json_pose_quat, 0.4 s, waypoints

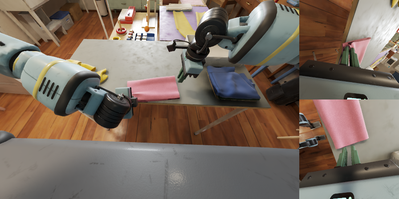R 518 -125 91, 7 11 -99, 100 0 7, 13. L 438 98 28, 63 -3 -78, 77 9 63, 5. Base. Camera 202 2 427, 51 2 -86, 4 -100 0
{"right": {"position": [0.518, -0.125, 0.091], "rotation": [0.015, -0.704, -0.707, -0.065], "gripper": 0.013}, "left": {"position": [0.438, 0.098, 0.028], "rotation": [0.256, 0.639, 0.692, 0.216], "gripper": 0.005}, "base": [0.000, 0.000, 0.000]}

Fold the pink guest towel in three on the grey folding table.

{"right": {"position": [0.518, -0.124, 0.091]}, "left": {"position": [0.433, 0.096, 0.028], "rotation": [0.255, 0.640, 0.691, 0.219], "gripper": 0.006}}
